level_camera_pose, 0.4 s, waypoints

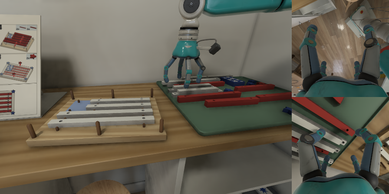R 128 132 443, -1 100 -1, -100 -1 3, 94, tips 0 -54 123, 54 0 123, 0 53 123, -53 0 123. L -353 0 -44, 0 100 0, 79 0 62, 126, tips 0 73 123, 73 0 123, 0 -73 123, -73 0 123. Base. Head -38 24. Camera 203, 0 41 91, 100 0 0
R532533361499600499400499503094t500500500i500500500m500500500r500500500 L412500239500600500579500562126t500500500i500500500m500500500r500500500 B500500500 E500500

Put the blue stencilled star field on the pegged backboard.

R560535376500600501409500459094i500500499
